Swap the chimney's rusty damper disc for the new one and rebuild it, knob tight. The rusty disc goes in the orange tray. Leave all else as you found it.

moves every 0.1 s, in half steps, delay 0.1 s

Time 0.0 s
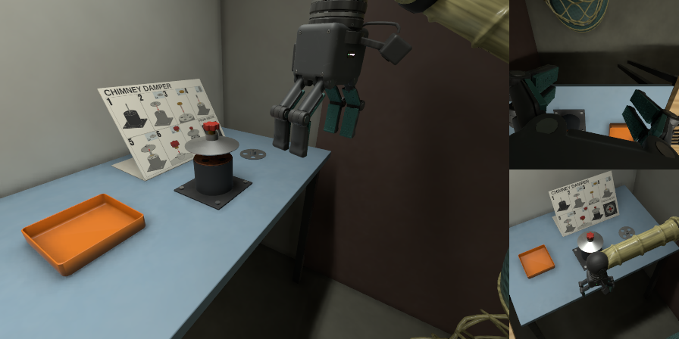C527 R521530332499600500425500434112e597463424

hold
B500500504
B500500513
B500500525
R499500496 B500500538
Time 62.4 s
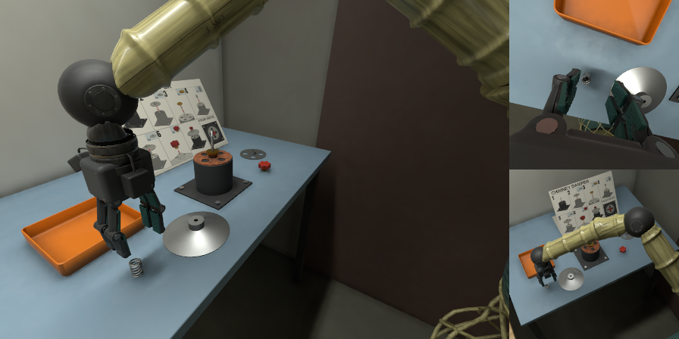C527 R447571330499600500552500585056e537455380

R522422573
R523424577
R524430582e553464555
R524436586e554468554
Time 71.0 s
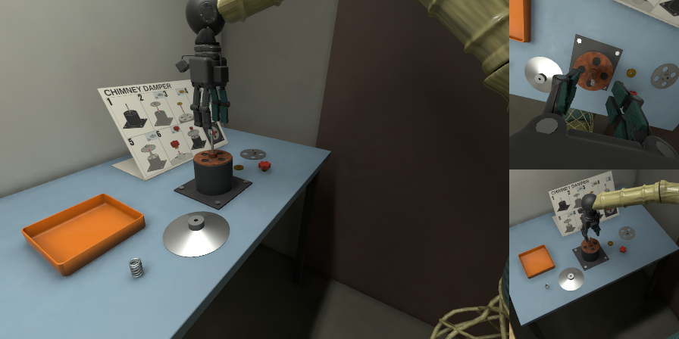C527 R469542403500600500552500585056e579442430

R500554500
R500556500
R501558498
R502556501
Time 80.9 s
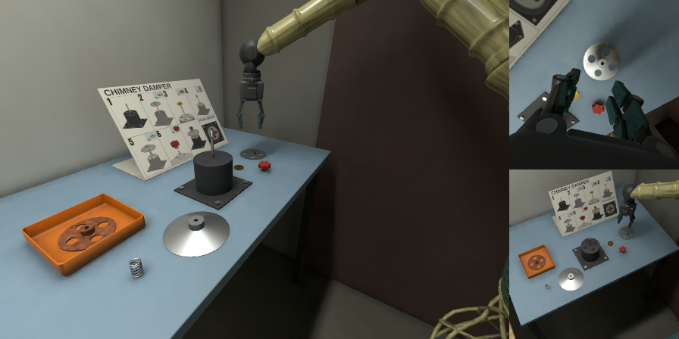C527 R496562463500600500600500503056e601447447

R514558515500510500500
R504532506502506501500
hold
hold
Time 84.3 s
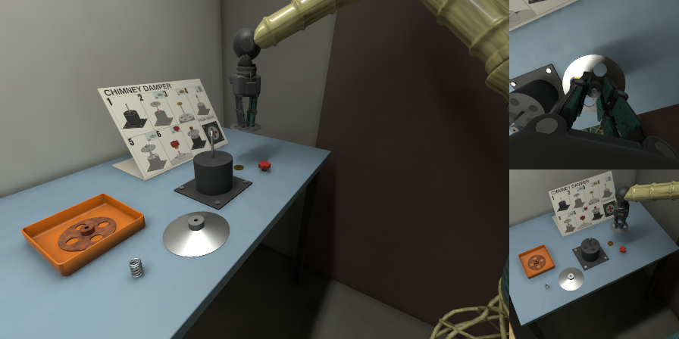C527 R490552447500600501591500541021e600446446

R472438413498468499500e487474470
R471444408498468499500
R470452406500470500500
R469464401500470500500
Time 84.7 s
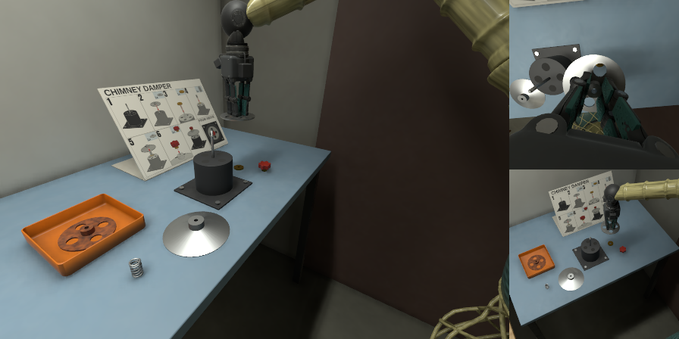C527 R484540428500600501579500561021e597440439

R468476399498468499500
R469494403498470499500
R471508410499472502500
R478518432499474502500
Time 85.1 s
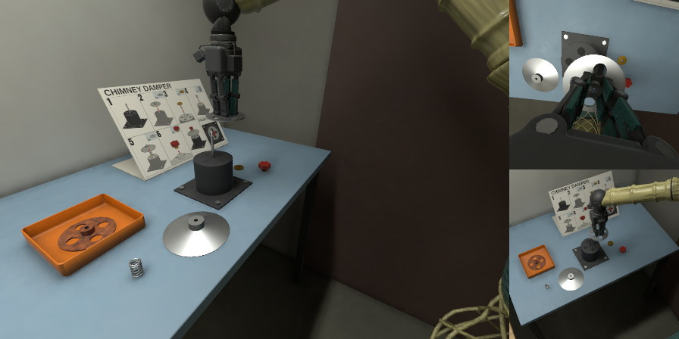C527 R477536407500600501563499578021e588438432

R487522456497480501500
R494514479498488499500
hold
hold
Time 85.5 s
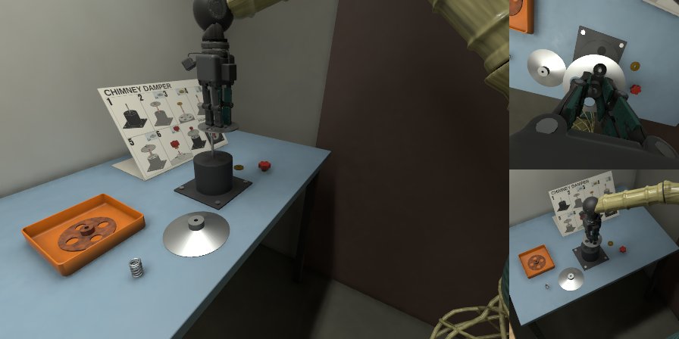C527 R475540399500600500552500585021e582439429

R503498499
hold
hold
hold
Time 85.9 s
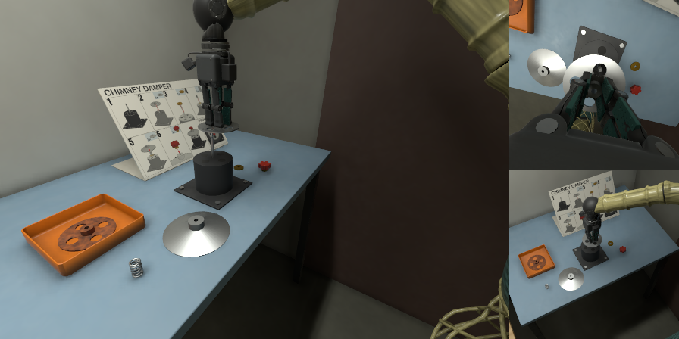C527 R475540399500600500552500585021e582439429

hold
R487498508
R475502517
R472510520
R478514516e483508494
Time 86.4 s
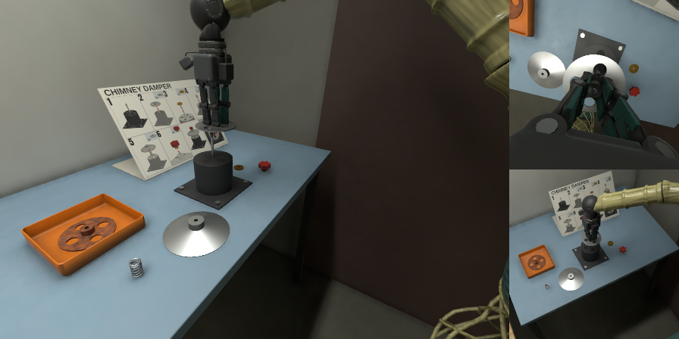C527 R472540400500600500552500585021e581441430

R489510507
R498508499
R501508498
R500510500
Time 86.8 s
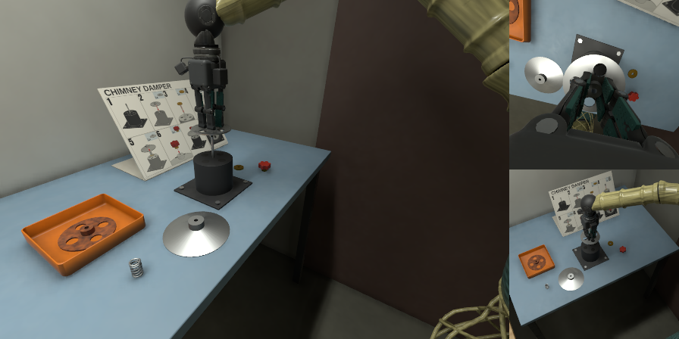C527 R469543403500600500552500585021e578442429

hold
hold
hold
hold
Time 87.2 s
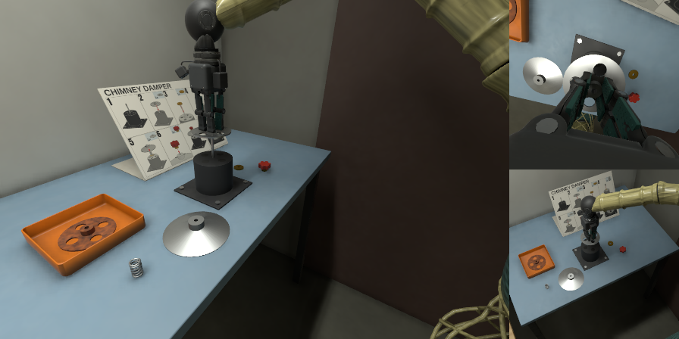C527 R469545403500600500552500585021e577443429

R500518500
R500540500
R501550498
R501550498
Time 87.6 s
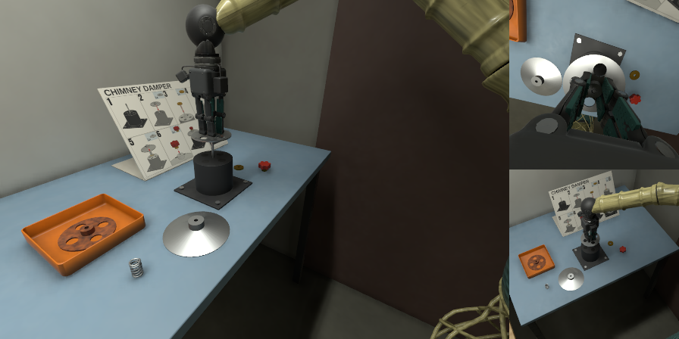C527 R469549403500600500552500585021e576444429

R501550498
R501546498499500502500
R500538500
R500528500
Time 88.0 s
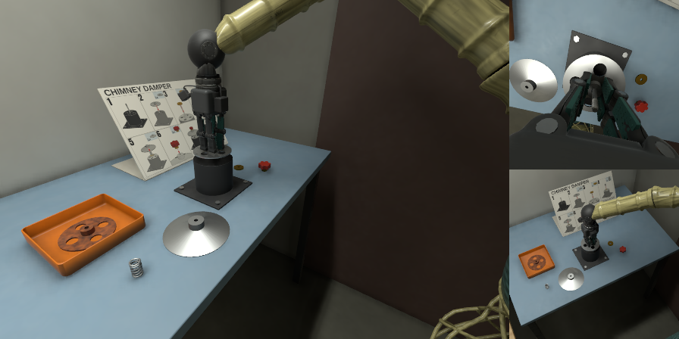C527 R469560403500600500552500585021e572448430

R501514498
hold
hold
hold
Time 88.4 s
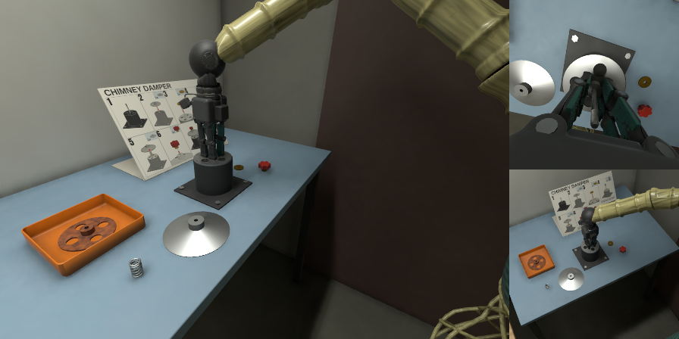C527 R469564403500600500552500585021e571450431

hold
R501500498500500500535
hold
hold
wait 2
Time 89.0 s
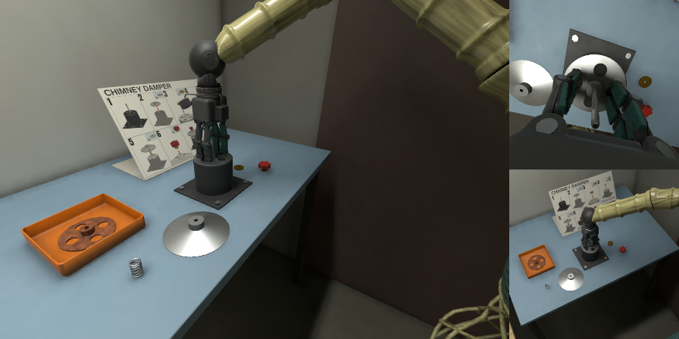C527 R469564403500600500552500585057e571450431

R500498500
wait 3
R501474498
R501446498
R503426499
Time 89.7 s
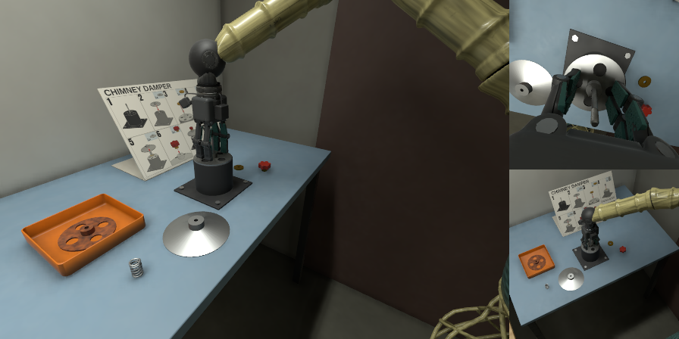C527 R469562403500600500552500585056e572449431

R501422498
R498428499e521472488
R499438502e518476489
R508446515
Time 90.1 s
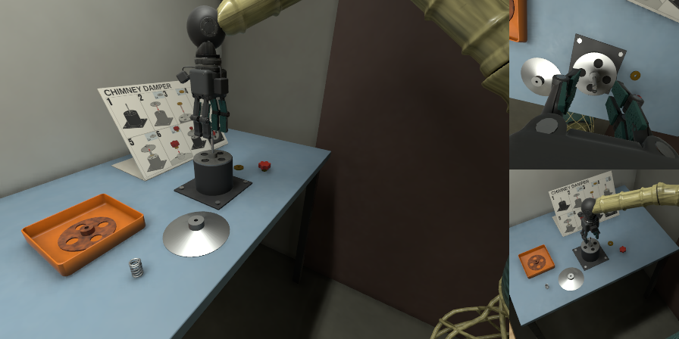C527 R469546403499600500552501585056e577443430

R518454535
R529468560
R534486576
R536514581
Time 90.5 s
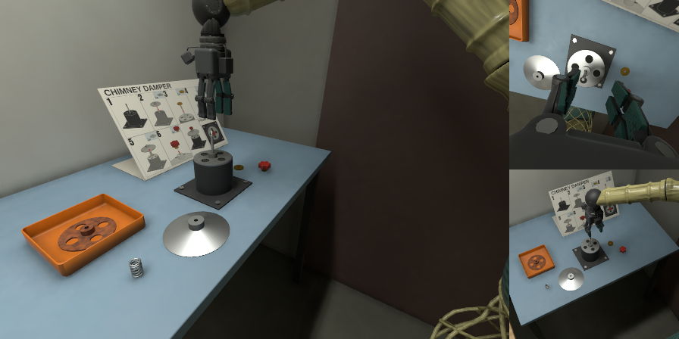C527 R473537410499600500552501585056e585441433

R536538577
R533558568
R528570556
R523580545
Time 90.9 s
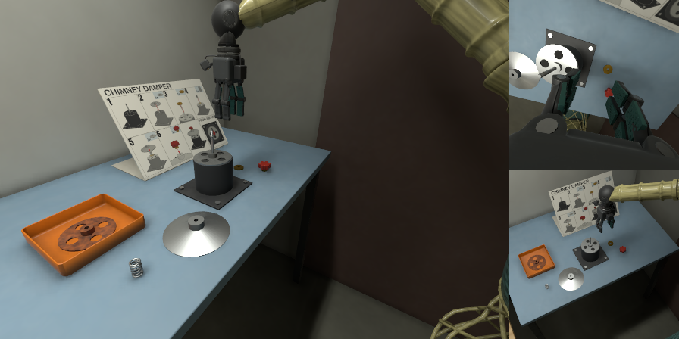C527 R480544427499600499552501585056e593446443

R517586537
R512588527e487528515
R511584518
R506570508
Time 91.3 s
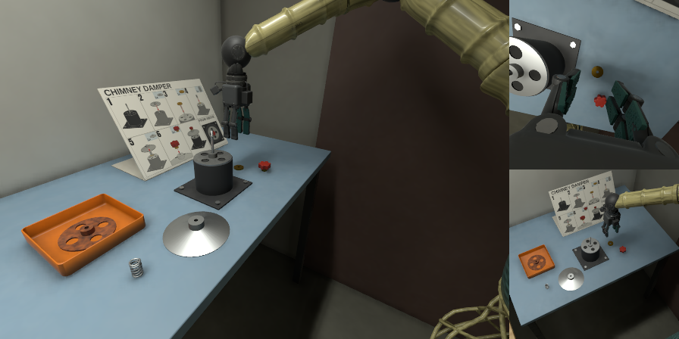C527 R484563436500600500552501585056e592454449

R505554504
R502528501
hold
hold
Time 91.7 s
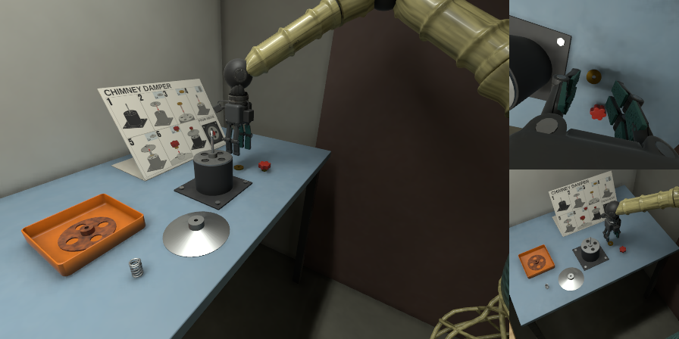C527 R485575437500600500552500585056e589458450

hold
R499524497
R499550497
R500562500
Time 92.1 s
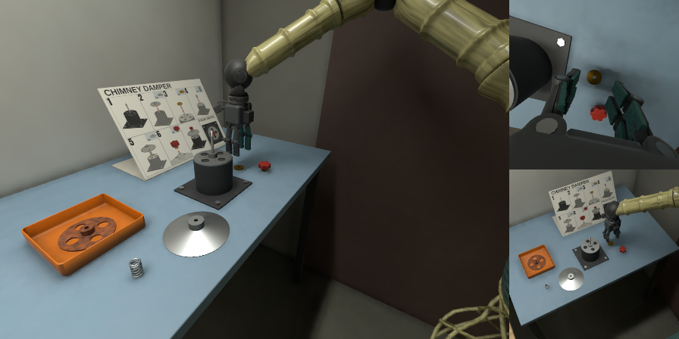C527 R485576437499600500552500585056e589459450

R500560500
R501546498
R501532498
R501516498
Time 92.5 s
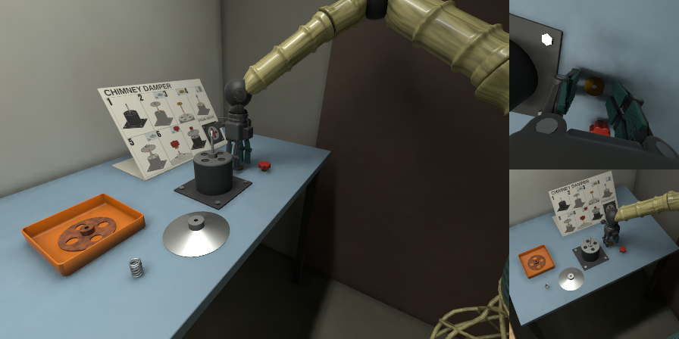C527 R485589437500600500552500585056e584464451

hold
hold
R501500498500500500490
R501500498500500500490
